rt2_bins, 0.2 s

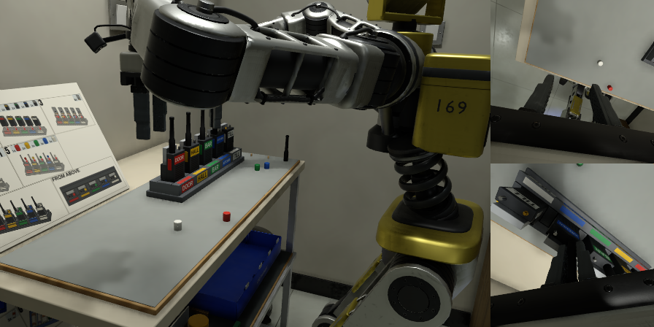R 546 -129 953, 0 0 -100, -87 50 0, 14. L 350 336 1039, 0 0 -100, 33 -94 0, 54. Base. Camera -120 833 1180, 48 -83 -28, -86 -51 4

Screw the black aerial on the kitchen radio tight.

0 128 128 128 128 128 127 234 128 128 128 128 128 128 129 128 128 128
